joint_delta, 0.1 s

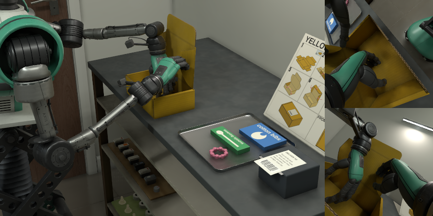R joints 5 10 -11 114 53 -19 -41, 558 -71 948, 75 40 -52, 46 25 85, 27, tips 15 26 125, 21 68 126, 4 67 126, -13 69 122, -28 70 109. L joints 66 16 -59 73 65 -89 -44, 525 38 849, 1 39 -92, 1 92 39, 54, tips 15 -12 125, 21 -79 125, 4 -81 125, -12 -83 122, -27 -84 109. Torso joints 250. Base. Camera -211 -1598 1679, 38 81 -45, 90 -44 -3

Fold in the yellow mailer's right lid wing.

R507388510474343500539501t500500500i500502500m500501500l500500500 L499495492488492503499512t500500500i500482499m499493501r500500500l500500500 B500500500
